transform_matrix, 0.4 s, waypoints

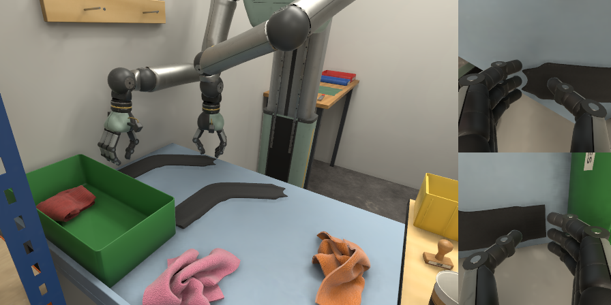R 564 -290 89, 16 0 -99, 99 -1 16, 34, tips 0 -27 145, 23 25 147, 0 25 147, -23 25 147. L 311 -126 66, 0 0 -100, 56 -83 0, 34, tips 0 27 145, 23 -25 147, 0 -25 146, -23 -25 147. Base. Camera 1044 412 506, -76 -47 -44, -55 83 5
right matrix: 0.006 0.988 0.156 0.564 1.000 -0.006 -0.001 -0.290 0.000 0.156 -0.988 0.089; gripper: 0.034; thumb: 0.000 -0.027 0.145; index: 0.023 0.025 0.147; middle: 0.000 0.025 0.147; ring: -0.023 0.025 0.147
left matrix: 0.828 0.560 0.000 0.311 0.560 -0.828 0.001 -0.126 0.000 -0.001 -1.000 0.066; gripper: 0.034; thumb: 0.000 0.027 0.145; index: 0.023 -0.025 0.147; middle: 0.000 -0.025 0.146; ring: -0.023 -0.025 0.147
base: 0.000 0.000 0.000

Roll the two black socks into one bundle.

right matrix: 0.006 0.998 0.061 0.563 1.000 -0.005 -0.003 -0.290 -0.003 0.061 -0.998 0.058; gripper: 0.033; thumb: 0.000 -0.026 0.145
left matrix: 0.829 0.560 0.001 0.309 0.560 -0.829 -0.002 -0.135 0.000 0.002 -1.000 0.051
base: -0.001 -0.001 0.000
